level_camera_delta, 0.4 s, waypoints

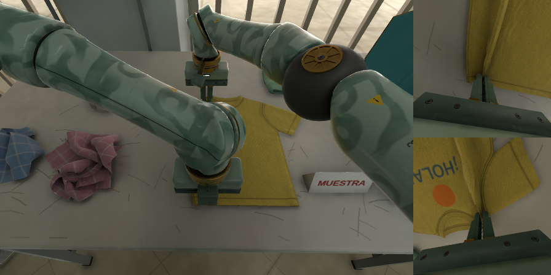R 0 397 452, 0 100 0, -100 0 0, 5. L 1 396 152, 0 100 0, 100 0 -1, 4. Base. Head 0 52. Camera 411, 0 79 62, 100 0 0

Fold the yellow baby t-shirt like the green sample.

R502455497500502500501 L497455496500503500496 B500500500
